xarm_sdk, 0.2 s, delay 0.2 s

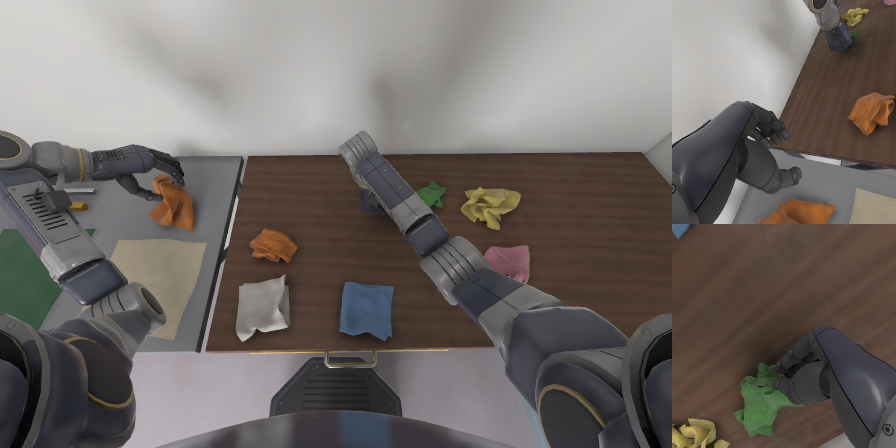R 550 -160 857, 16 -83 -54, -10 53 -84, 0, tips 15 38 124, 22 52 126, 4 49 126, -13 47 122, -28 49 109. L 495 372 1002, 15 -19 -97, -61 75 -25, 40, tips 15 -19 125, 21 -74 126, 4 -75 125, -12 -75 122, -28 -77 109. Base. Head 0 57. Camera 104 1 1471, 54 0 -84, 0 -100 0
right.set_servo_cartesian([550.0, -159.8, 856.7, -122.5, 0.2, -169.4])
right.set_gripper_position(0)
right.move_thumb(15.3, 38.5, 124.5)
right.move_index(21.9, 51.8, 126.1)
right.move_middle(3.7, 49.0, 126.3)
right.move_ring(-12.6, 47.3, 121.7)
right.move_little(-27.8, 49.1, 109.4)
left.set_servo_cartesian([495.4, 372.1, 1001.6, -165.8, -0.3, -141.2])
left.set_gripper_position(352)
left.move_thumb(15.2, -19.5, 124.8)
left.move_index(20.6, -73.8, 125.8)
left.move_middle(3.8, -74.6, 125.4)
left.move_ring(-12.2, -75.3, 121.9)
left.move_little(-27.9, -77.1, 109.3)
base.move(0.0, 0.0, 0.0)
head.move(-0.1, 57.4)

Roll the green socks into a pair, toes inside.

right.set_servo_cartesian([548.2, -151.6, 858.8, -112.7, 0.0, -169.4])
right.set_gripper_position(4)
right.move_thumb(20.8, 78.9, 101.2)
right.move_index(18.7, 28.9, 114.2)
right.move_middle(5.7, 36.1, 118.3)
right.move_ring(-12.5, 48.1, 121.6)
right.move_little(-27.8, 49.4, 109.3)
left.set_gripper_position(348)
left.move_thumb(15.3, -19.5, 124.8)
left.move_index(20.6, -74.0, 125.9)
left.move_middle(3.8, -74.5, 125.1)
left.move_ring(-12.2, -76.1, 121.8)
left.move_little(-27.8, -77.6, 109.3)
